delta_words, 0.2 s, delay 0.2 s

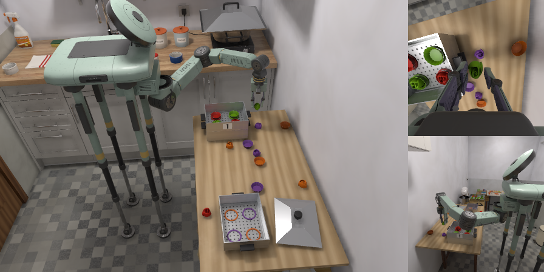R 250 1016 1406, 1 100 0, 99 -1 -17, 34. Base. Camera 1311, -3 66 75, 100 4 0

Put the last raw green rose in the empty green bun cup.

R left 90 up 22 away 24 ccw 11 tipleft 1 close 2 B500500500
